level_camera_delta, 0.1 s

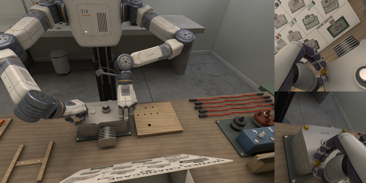R -233 487 397, 4 100 5, 52 -6 85, 17, tips 15 31 124, 24 62 126, 6 63 125, -10 40 66, -21 39 60. L -47 485 427, 0 100 -5, -15 5 99, 17, tips 15 -31 124, 24 -62 125, 6 -63 125, -10 -40 66, -21 -39 59. Base. Camera 604, 2 63 77, 100 -3 0

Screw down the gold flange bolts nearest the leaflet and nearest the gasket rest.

R501499498499452501501t500500500m500500500r500500500l500500500 L499500500500452500501t500500500i500501500m500500499r500500500l500500500 B500500500
